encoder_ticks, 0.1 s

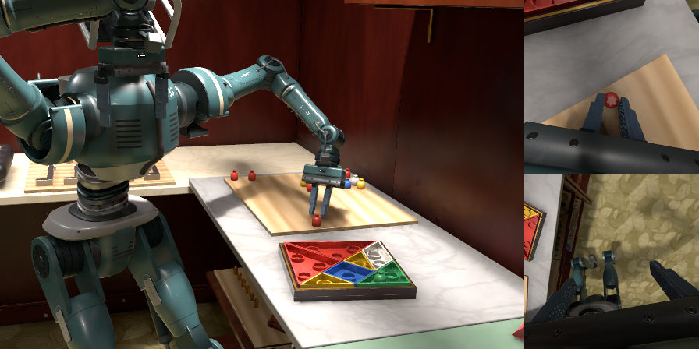R joints 153 46 -118 105 -46 100 -128, 355 -217 399, 0 0 -100, 0 -100 0, 110. L joints 40 105 -70 112 -60 51 -82, 301 428 54, 13 -41 -90, -96 -29 -1, 22. Torso joints 367. Base. Camera 1242 -884 600, -63 73 -27, 75 66 3
3787,2568,700,3237,1528,3187,589,110,2504,3244,1254,3320,1371,2630,1118,22,367,0,0,2048

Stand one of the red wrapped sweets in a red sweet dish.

3787,2568,700,3237,1528,3187,590,110,2502,3242,1253,3319,1369,2625,1117,22,367,0,0,2048
